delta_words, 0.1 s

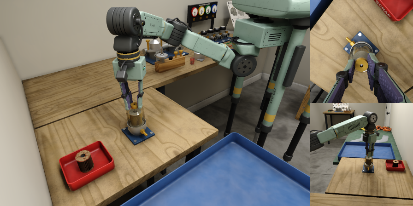R -82 331 523, 0 100 0, -98 0 19, 24. Base. Camera 463, -2 54 84, 100 5 0

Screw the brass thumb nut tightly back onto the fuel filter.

R right 0 cw 29 close 9 B500500500
